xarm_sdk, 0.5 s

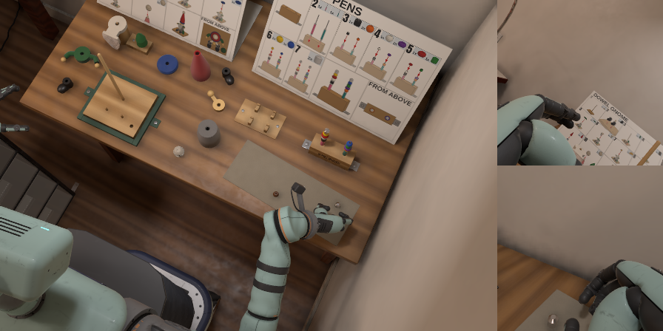R 489 -401 44, 58 3 -82, 5 -100 0, 12, tips 15 22 91, 14 57 92, 5 37 62. L 349 329 210, 72 -69 -1, -69 -72 -9, 81, tips 13 10 103, 18 -89 104, 3 -89 105. Base. Camera 141 -353 1368, 26 13 -96, 44 -90 -1
right.set_servo_cartesian([489.3, -401.0, 43.8, 179.7, -35.3, 3.0])
right.set_gripper_position(123)
right.move_thumb(14.5, 22.3, 90.6)
right.move_index(14.3, 56.6, 91.6)
right.move_middle(5.5, 36.5, 62.0)
left.set_servo_cartesian([349.4, 328.8, 209.9, -97.0, -84.9, -126.9])
left.set_gripper_position(850)
left.move_thumb(12.7, 10.3, 103.3)
left.move_index(17.8, -89.0, 104.3)
left.move_middle(3.4, -89.5, 105.3)
base.move(0.0, 0.0, 0.0)

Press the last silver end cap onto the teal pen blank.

right.set_servo_cartesian([494.7, -402.7, 35.2, 179.7, -35.2, 2.7])
right.set_gripper_position(125)
right.move_thumb(14.7, 22.5, 90.9)
right.move_index(14.6, 56.6, 91.4)
right.move_middle(5.5, 36.5, 62.1)
left.set_servo_cartesian([349.5, 328.9, 209.7, -97.2, -85.0, -126.6])
base.move(0.0, 0.1, 0.0)
